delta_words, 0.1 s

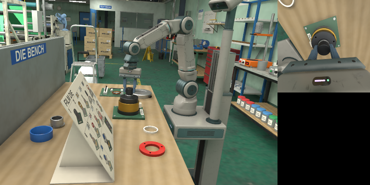R -30 335 1187, 0 100 1, -99 0 13, 39. Base. Camera 471, 2 28 96, 100 -6 0

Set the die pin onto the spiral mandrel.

R left 1 cw 29 close 10 B500500500
